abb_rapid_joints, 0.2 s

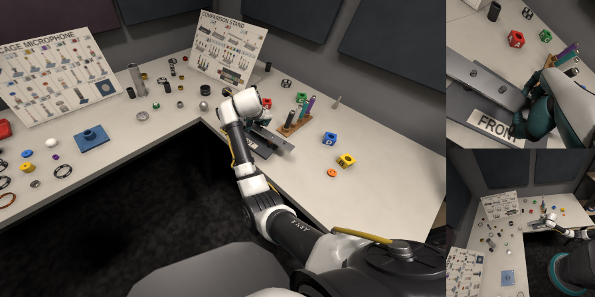R joints 34 1 85 -29 -93 53, 566 -318 58, 3 3 -100, 50 -87 -1, 19, tips 16 23 107, 17 69 108, 6 45 63, -10 43 56, -22 41 51. Torso joints 304. Base. Head -18 48. Camera 99 -28 596, 58 -21 -79, -31 -95 2
MoveAbsJ [34.3,0.6,85.3,-29.4,-93.3,53.2], vmax, fine, tool0;
g_MoveTo 19.4;
Set_thumb [16.5,22.7,107.0];
Set_index [16.9,69.0,108.0];
Set_middle [6.0,45.4,62.5];
Set_ring [-10.0,43.2,55.7];
Set_little [-21.8,41.4,51.1];
Set_torso [303.8];
Set_base [0.0,0.0,0.0];
Set_head [-18.0,48.1];

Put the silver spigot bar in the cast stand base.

MoveAbsJ [34.1,0.5,85.4,-29.5,-93.1,53.3], vmax, fine, tool0;
g_MoveTo 4.1;
Set_thumb [16.5,32.6,103.1];
Set_index [19.3,58.4,103.8];
Set_middle [6.0,44.6,63.4];
Set_ring [-10.2,43.5,55.5];
Set_little [-21.2,40.8,51.8];
Set_base [-0.2,-0.3,0.0];
